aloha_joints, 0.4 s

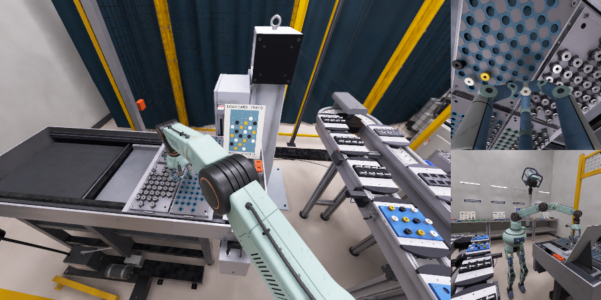R joints -38 59 42 -4 74 -44, 539 420 31, 0 0 -100, 13 99 0, 12, tips 0 -14 145, 12 7 145, -13 7 145. Torso joints 302. Base. Camera 54 212 626, 75 1 -66, 2 -100 0
[-0.657, 1.038, 0.735, -0.068, 1.287, -0.765, 0.08, 0.000, -0.014, 0.145, 0.012, 0.007, 0.145, -0.013, 0.007, 0.145, 0.302, 0.000, 0.000, 0.000]

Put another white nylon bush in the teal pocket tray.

[-0.656, 1.044, 0.748, -0.067, 1.266, -0.764, 0.00, 0.000, 0.005, 0.134, -0.010, -0.008, 0.128, 0.010, -0.005, 0.129, 0.302, 0.000, 0.000, 0.000]
